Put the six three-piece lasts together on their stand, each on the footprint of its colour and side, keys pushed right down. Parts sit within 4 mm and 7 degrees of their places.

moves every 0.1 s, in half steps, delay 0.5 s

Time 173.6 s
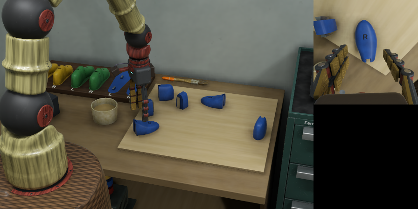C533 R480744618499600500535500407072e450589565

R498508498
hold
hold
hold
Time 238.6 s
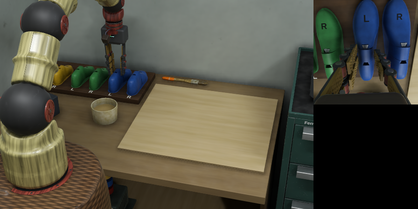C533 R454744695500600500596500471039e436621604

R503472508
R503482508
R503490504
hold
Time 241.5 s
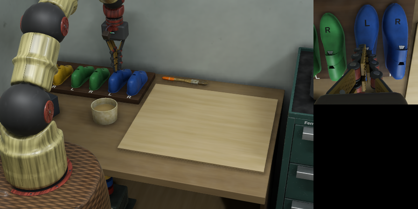C533 R455741697500600500596500471000e437622606

R501466496500500500540
R503434496500500500540
R501408492500500500540
R498396482500500500540
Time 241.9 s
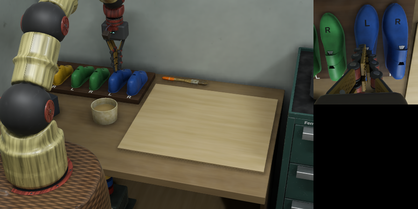C533 R455741697500600500596500471000e437622605

R496400469500500500540
R492414453500500500540
R488428438500500500540
R484444419498500500537
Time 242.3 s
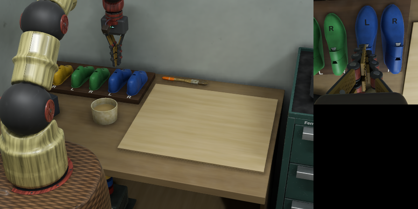C533 R455730697500600500596500471000e436615602

R484454409
R485466411
R488472426
R491482448498500502500
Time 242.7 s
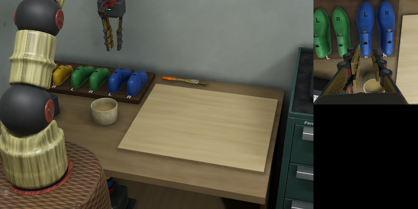C533 R453713688500600501596500472031e434601592

R494488469
R498494484
R501498492
hold
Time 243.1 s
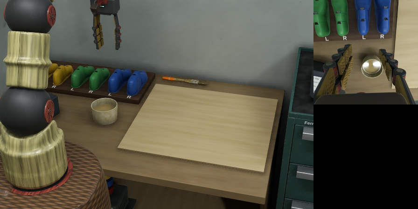C533 R450705671500600501596500472060e431588578

hold
hold
hold
hold
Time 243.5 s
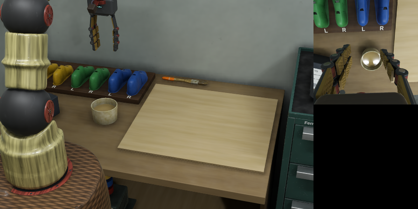C533 R449704667500600500596500472059e430585575

hold
hold
hold
hold
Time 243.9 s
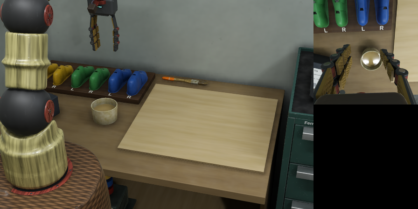C533 R449704667500600500596500472060e430585575

hold
hold
hold
hold
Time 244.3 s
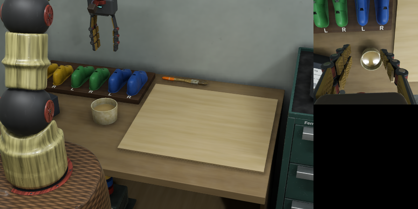C533 R449704667500600500596500472059e430585575

done
